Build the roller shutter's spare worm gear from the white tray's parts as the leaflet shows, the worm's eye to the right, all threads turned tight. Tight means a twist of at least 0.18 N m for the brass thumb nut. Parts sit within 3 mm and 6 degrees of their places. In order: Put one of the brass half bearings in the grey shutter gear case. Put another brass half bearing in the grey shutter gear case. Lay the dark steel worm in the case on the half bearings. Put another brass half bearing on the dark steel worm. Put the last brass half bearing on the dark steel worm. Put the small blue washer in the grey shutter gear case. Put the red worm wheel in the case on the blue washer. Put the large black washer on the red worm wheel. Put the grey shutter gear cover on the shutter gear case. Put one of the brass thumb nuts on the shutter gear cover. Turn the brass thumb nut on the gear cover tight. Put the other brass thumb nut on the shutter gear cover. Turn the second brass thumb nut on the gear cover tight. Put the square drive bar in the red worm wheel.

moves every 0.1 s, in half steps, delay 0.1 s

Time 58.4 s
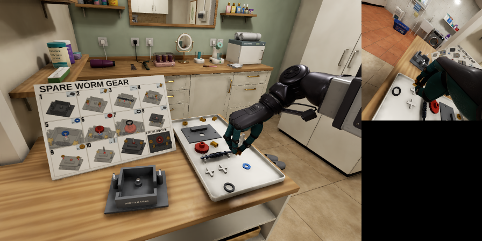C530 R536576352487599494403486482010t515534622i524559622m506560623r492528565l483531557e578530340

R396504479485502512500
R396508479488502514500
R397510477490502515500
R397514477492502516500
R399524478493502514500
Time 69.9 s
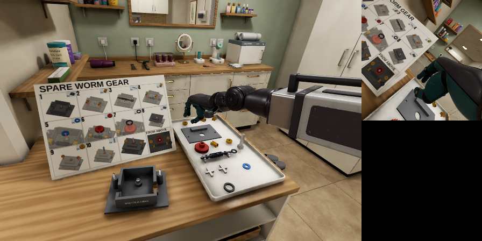C530 R508579403474591531445460573021t515530622i524567623m506566623r491532578l481532570e554541349

R518500539494536511500
R515500540494536511500
R517500541493536510500
R517500541493536510500
R517502541493536510500
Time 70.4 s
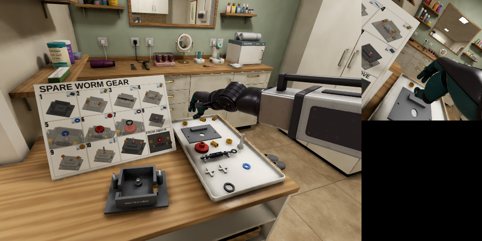C530 R512580413476591533476461589021t515530622i524567623m506566623r491532578l481532570e549542353

R517502541491536509500
R517502541489536508500
R517502541487536507500
R517502541486536504500
R516502542486534501500
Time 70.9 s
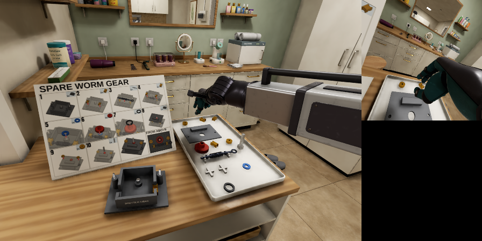C530 R516580423479592532510470595021t515530622i524567623m506566623r491532578l481532570e543540361

R516502542484534501500
R518502543482534500500
R518504543480534499500
R517506545481532497500
R517506545482532495500
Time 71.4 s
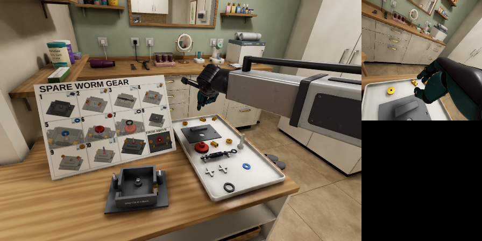C530 R520581433486596524537483591021t515530622i524567623m506566623r491532578l481532570e535536376

R517508545480532494500
R518512548480532494500
R519516551481530492500
R517522545483528493500
R516526538487524495500
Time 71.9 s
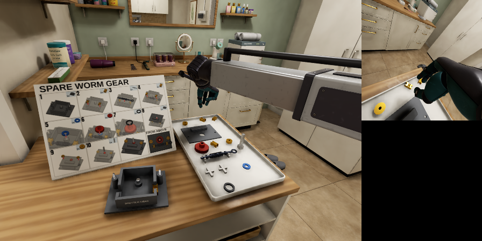C530 R525585446496600507565497576021t515530622i524567623m506566623r491532578l481532570e526535398

R512526524491518495500
R507522513495512497500
R503512504
hold
hold
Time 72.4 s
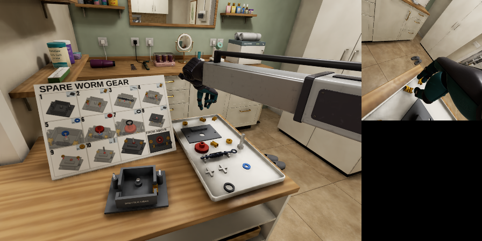C530 R527591451500600500575500566021t515530622i524567623m506566623r491532578l481532570e523539409

hold
hold
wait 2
R504510500498506504500t500497500i500501499m500502500
R507522499496512507500
R509530500492518511500
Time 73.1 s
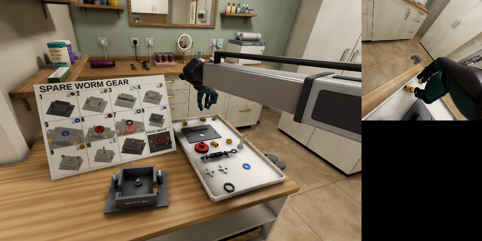C530 R528592451498600499577502564023t515529622i524567623m506567623r491532578l481532570e523539409

R510534498490522515500
R510536498490524515500
R509536500491520513500
R506534501494512508500
R504530500496506503500
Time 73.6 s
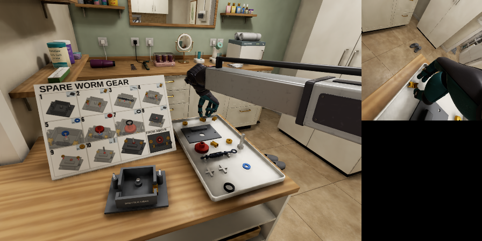C530 R529602451485599493587516547026t515527622i524567624m506568623r491532578l481532570e527545416

R503524499
R502518501
R502510501
hold
Rt500502500i500494499m500499500
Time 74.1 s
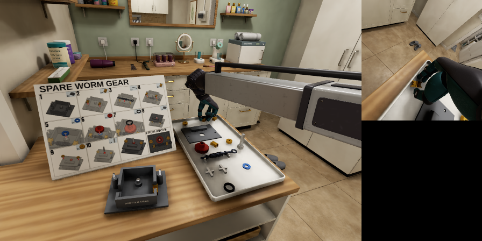C530 R529607450485599492587517546025t515527622i524567623m506567623r491532578l481532570e527550417

Rt500505500i500491498m500496500
Rt500505500
Rt500505500i500497499m500496500
Rt500504500m500496500
Rt500502500i500501501m500496500
Rt500499500i500506501m500496500
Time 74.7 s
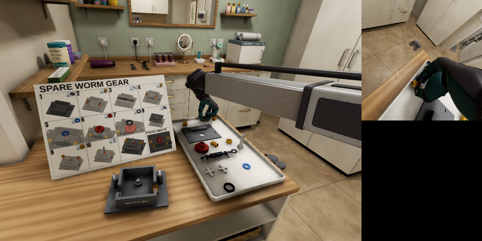C530 R529607450485599492587517546014t515532622i524559622m506563623r491532578l481532570e527550417

Rm500496500
Rm500495500
Rm500495500
Rm500495500
Rm500495500
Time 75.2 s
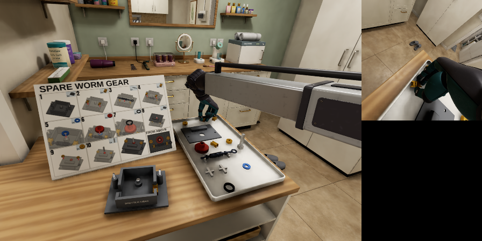C530 R529607450485599492587517546014t515531622i524564623m506557623r491532578l481532570e527550417

Rt500504499i500498499m500499499
Rt501509498i499495499m500498499r500499497l501500498
Rr500499496l502499496
Rt501505499m500498499r500499496
Rt500505499m500497498r500499496l501499496
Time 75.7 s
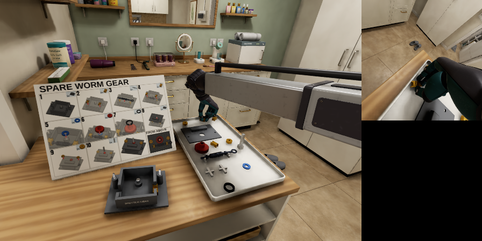C530 R529607450485599492587517546009t515534622i523561622m506555623r491531576l482532568e527550417

Rt501506498m500496498r500499496l501499496
Rt501508498i500497500r500499496
R503500499t501508497m499496498r500499496l501500496
R506500489i500497499m499495498r500499496l501500497
R509500480t500506498m499496498
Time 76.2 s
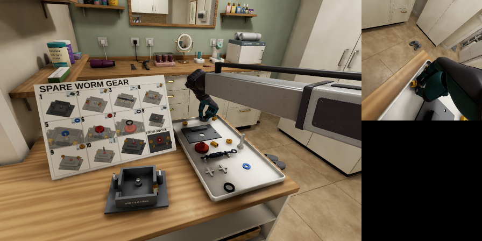C530 R529607450485599492587517546008t515534622i523560622m507554622r492529571l483530562e527550417

R509498478t500501500i500499500m500499500r500500501l500500501
R509498480t500499500i499500500m501501500r500501502l500500502
Rt500499500i500501500
Rt500498500m501502500
R502500501i500501500m500502500l500500501
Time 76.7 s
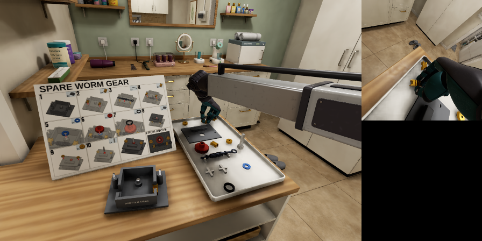C530 R531607445485599492587517546010t515533622i523561623m507554622r492530571l483530562e529550412

R503498499t500497500i500505500m500504500
R503484499t500494500i500509500m500510500r500500502l500500502
R502470501500498500500t500495500i500506500m500511500r500501503l500501502
R499468502504490497500t500497500r500500504l500501502
R499470502507480495500i500499500r499501504l500502506
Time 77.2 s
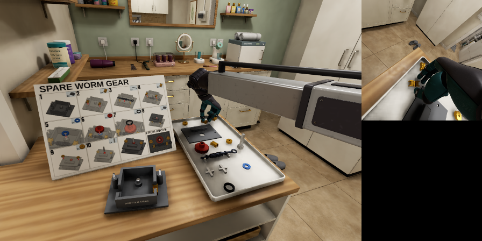C530 R531604445485599492587517546023t515528622i524569623m507564622r492530573l482530564e529547412

R497474501508474493500r499501504l500501506
R496474503507472490500
R496474503507472490500
R496476503507472490500
R496478503506474492500l500501501
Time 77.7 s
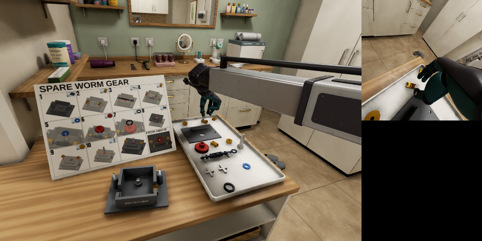C530 R530596446494600496575507566025t515527622i524568623m507567622r491531578l482532569e528542405

R496480503506478494500
R497484501505486496500
R499488502502492496500l500500501
R501494503501496498500
R502498501
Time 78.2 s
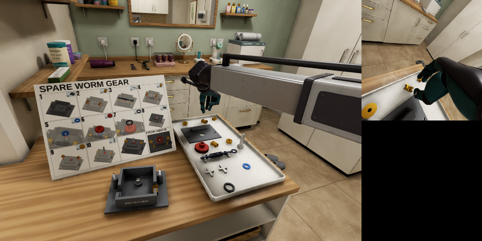C530 R529591446500600500562500578025t515527622i524568623m507567622r491532579l482532570e528539401

hold
hold
hold
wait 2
R502514501499496502500
R503530504499494502500
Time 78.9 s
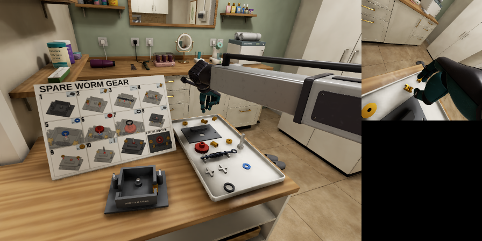C530 R529591446500600500562500579025t515527622i524568623m507567622r491532579l482532570e528539401

R503546504500490500500
R502554505500488500500
R503550504500490500500
R502538501
R503526499
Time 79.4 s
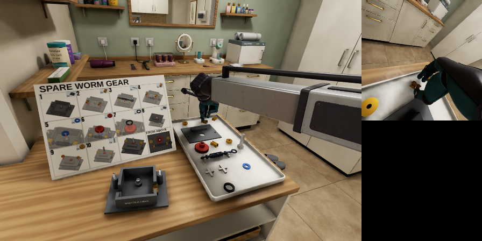C530 R529603447500600500555500584025t515527622i524568623m507567622r491532579l482532570e530549401

R502516501
R502508501
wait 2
Rt500503500i500498500m499498500
Rt500505500i500496500m499496500
hold
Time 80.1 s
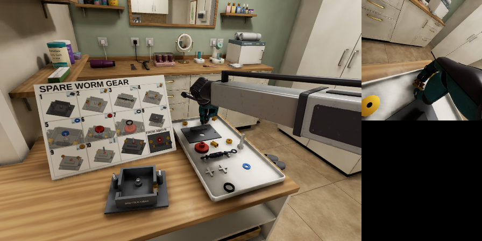C530 R529607447500600500555500584025t515527622i524567623m507567622r491532579l482532570e530553401

Rt500505500i500496500m500496501
Rt500504500i500496500m500496501
Rt500504500i500496499m500496500
Rt500504500i500496499m500494500
Rt500500499i500501500m500499499
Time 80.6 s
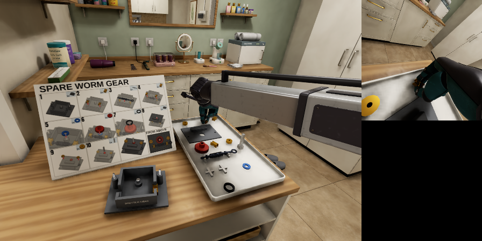C530 R529607447500600500555500584013t515533622i524561623m506561623r491532579l482532570e530553401

Rt500505498i500499500m500497499r500500498
Rt501510496i499497499m500496497r501499496l501500497
Rt501513495i499495499m500494497l502499496
Rt501512496r500499496
R502498501i499495499r500499496l501499496
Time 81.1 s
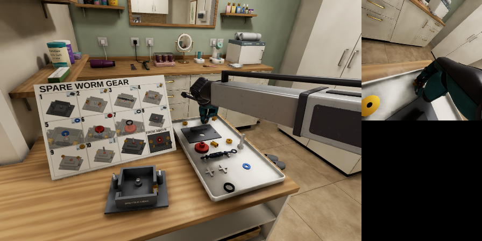C530 R529607447500600500555500584011t516535621i523561622m506560623r492531576l483532568e530553401

R502494501t500510497r500499496l501499496
R502488501r500499496
R502484501r500499496l501500496
R502480501r500499496
R502478501
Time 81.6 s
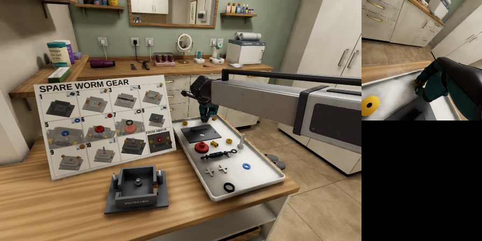C530 R529605447500600500555500584011t515535622i523561623m506560623r492529571l484530562e531551401

R502484501r500499496l500500497
R502492501
Rr500500496
hold
hold
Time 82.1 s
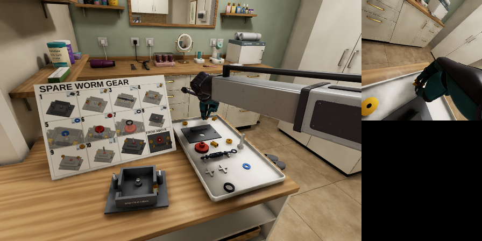C530 R529602447500600500555500584011t515535622i523561623m506560623r492528567l483531558e531549401

Rr500500497
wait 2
R502482501
R502460501
R499436497502498501500
R495420488501494503500
R482424466506484506500
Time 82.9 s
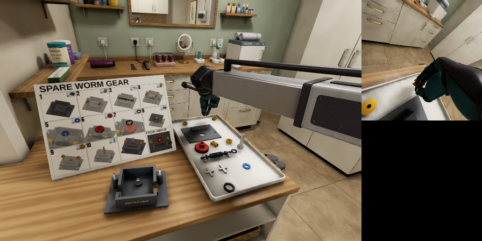C530 R529596447500600500555500584011t515535622i523561623m506560623r492528565l483531557e531542400

R468440445513474509500
R462460435517470511500
R464476436517470511500
R466484437518470509500
R467488439520468509500
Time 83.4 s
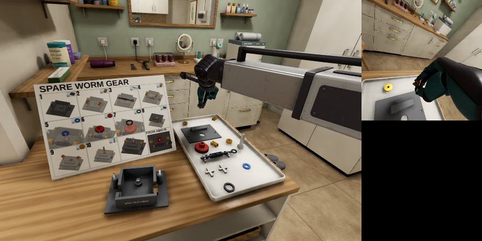C530 R520580433491599511534493594011t515535622i523561623m506560623r492528565l483531557e534532380

R467492442519468508500
R468492445518468505500
R467492446519468503500
R470492446519468503500
R470494446515468501500
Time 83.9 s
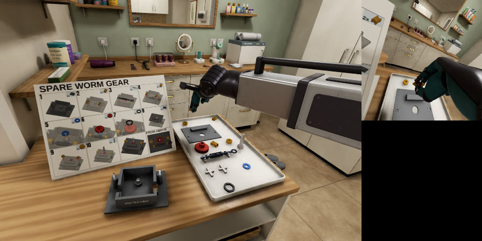C530 R510577418481595524506476597011t515535622i523561623m506560623r492528565l483531557e538535359

R471494448514466499500
R470494450514466499500
R469496447514466496500
R469498447510466494500
R470498450508464493500
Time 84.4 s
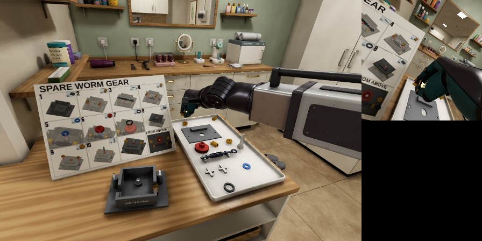C530 R501575403474591531476463590011t515535622i523561623m506560623r492528565l483531557e542538345

R469498452506464492500
R469498452506464492500
R468500449506464494500
R468502449506464494500
R467502451505464491500
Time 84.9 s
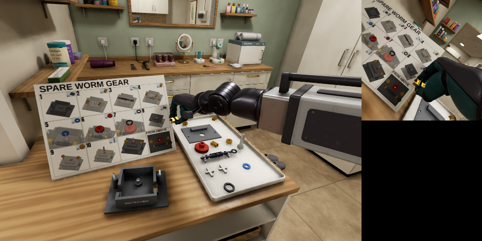C530 R492575388471591529446459573011t515535622i523561623m506560623r492528565l483531557e543538338

R469502452504464493500
R468502449501464494500
R468504449498462492500
R465504450495462493500
R465506450494462494500
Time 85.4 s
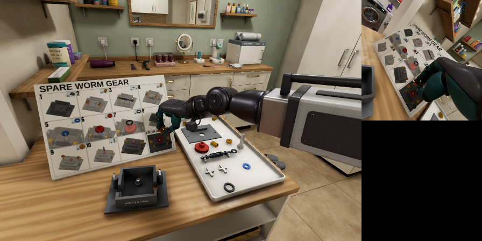C530 R483576374470593523422462549011t515535622i523561623m506560623r492528565l483531557e541537335

R465508450491462495500
R467508451489464494500
R465508450488464496500
R465508447485464499500
R463510446484464501500
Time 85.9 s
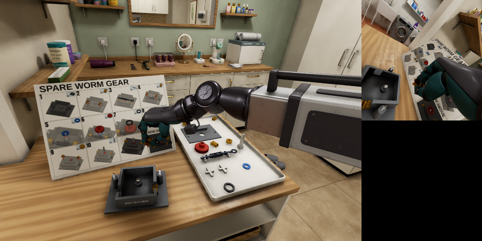C530 R473578359470595507408469522011t515535622i523561623m506560623r492528565l483531557e534537337

R463512446483464502500
R460518443483464502500
R459524440484466505500
R465532447486470506500
R472538458488476505500
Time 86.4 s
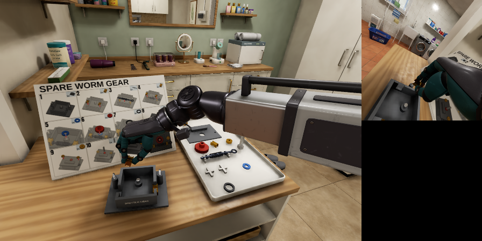C530 R463583342470594485405469496011t515535622i523561623m506560623r492528565l483531557e524542340

R484536475494484503500
R494528490
R501514498
hold
hold
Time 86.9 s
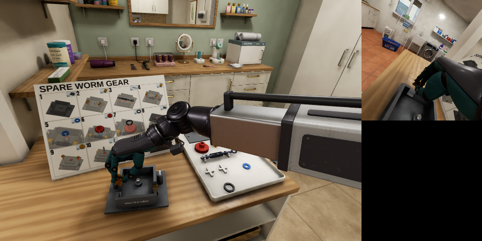C530 R458591336470592477407466486011t515535622i523561623m506560623r492528565l483531557e519550340

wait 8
R503498504
hold
hold
hold
R501510503
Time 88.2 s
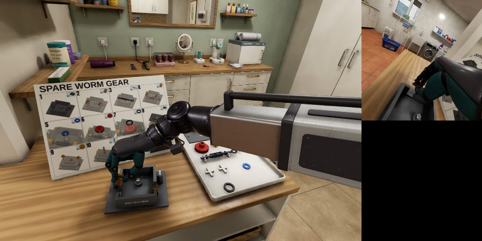C530 R458591336470592476407466486011t515535622i523561623m506560623r492528565l483531557e519550340

R503520504
R504522502
R504520502500502500500
R502514501
R499508502
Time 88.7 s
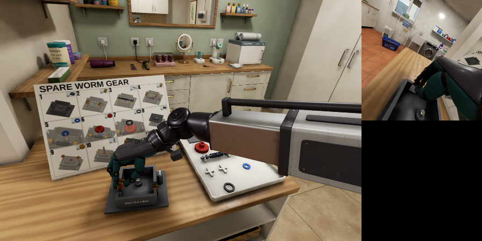C530 R459596336470592477407466487011t515535622i523561623m506560623r492528565l483531557e519554340

R499504502
R499502502
R501502503502500501500
R501500503506500501500
R502500501516500504500
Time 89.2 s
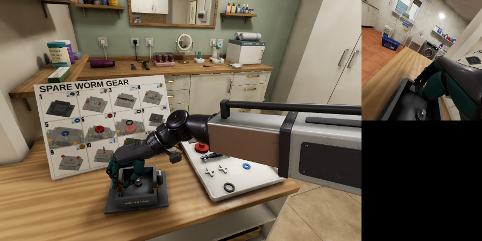C530 R458597336469593478407466486011t515535622i523561623m506560623r492528565l483531557e518555340

R503500499522500505500
R501500498518500505500
R497502496512500502500
R493500496508502493500
R489498499506504485500
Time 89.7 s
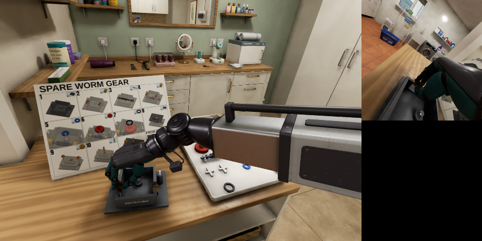C530 R457598335467594492408466481011t516535622i523561623m506560622r492528565l483531557e519554335

R491498500504506480500
R494496499503506477500
R496498500504494480500i500496499m499496499
R497498501504484484500
R499498502503490486500
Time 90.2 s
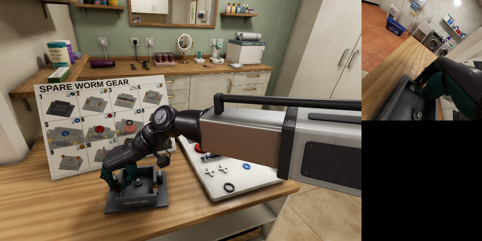C530 R456598335484599496403483482011t515534622i523560622m506560622r492528565l483531557e512548333

R499500502502504488500
R502504501500506491500
R502506501501502494500
hold
hold
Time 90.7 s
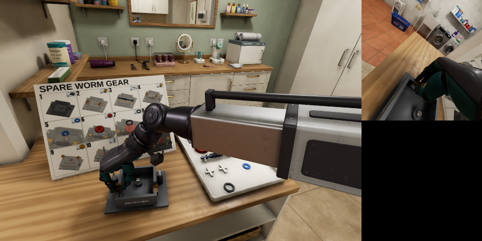C530 R456599335494600498402494480011t515535622i524561622m506560623r492528565l483531557e507547333

hold
R504512502
R504524502t500507497i500497499m500496498
R501524503t500502500i500499500m500499500r500500499
R501516503t500499500i499500500m500501500r500500501l500500499
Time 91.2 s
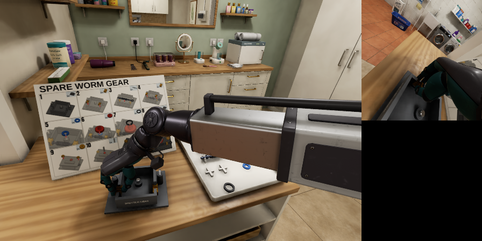C530 R456602335495600498402494480011t516535622i524561622m506560623r492528565l483531557e507549333

Ri500501500r499500500l499500500
R504504502t500499500m500501500r500501500l500500501
Ri500501500m500501500r500500499l500500501
Rt500497500i500504500m500503500r501500500l501500500
Ri500504500
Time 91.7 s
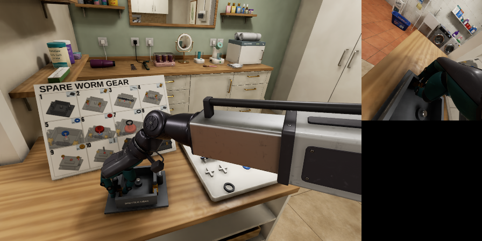C530 R456603335494600499402494480015t515533622i524563623m506562623r492528565l483531557e507550332

Ri500502500
Ri500499500
R503496504i500498500r500500499
R503484504
R503468504
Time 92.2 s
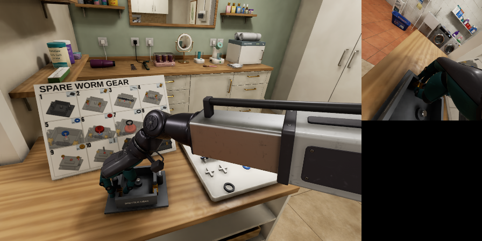C530 R456603335494600498402494480019t515530622i524564623m506565623r493528565l483530556e507550333

R502456501t500501500i500499500r499500503l500500502
R509440505498504499500t500497500i500503500m500504500r499499505l500500505
R519422512496508498500t500495500i500506500m500506500r499502509l500501510
R541424526496518498500i500507500l500501507
R566444542495528497500i500504500r500501504
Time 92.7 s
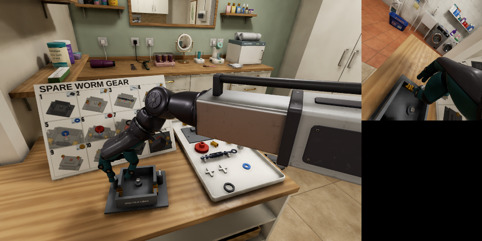C530 R459587337495600497401495485026t515527622i524567624m506569623r492529572l483531563e509539333

R579466547493534496500r500501503l500500502
R579478548494536494500r500501503l500500502
R573488546495536493500l500501502
R570492544495538493500r500501502l500501505
R565494539497538494500
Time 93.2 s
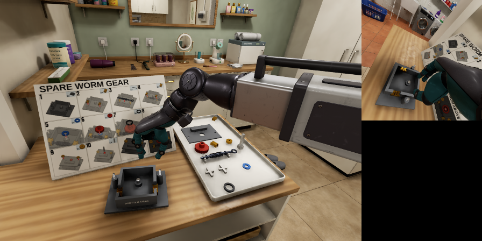C530 R479580349498600492401499517030t515525622i524570623m506571623r492531577l483532567e526530336

R564496538497536494500
R563498540495536493500
R563498540495538493500
R561500539498538492500l500501501
R561502539498536490500
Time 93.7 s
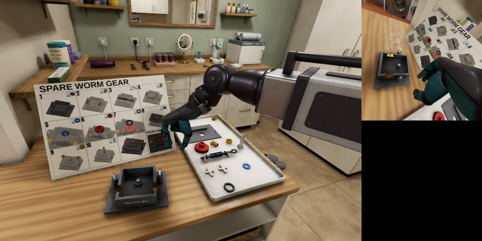C530 R494579358500599488412505547030t515525622i524570623m506571623r492531578l482532570e539528337

R562504537497536489500
R564504538496536491500
R564506541498536492500
R568508543498538490500
R571510545497538489500
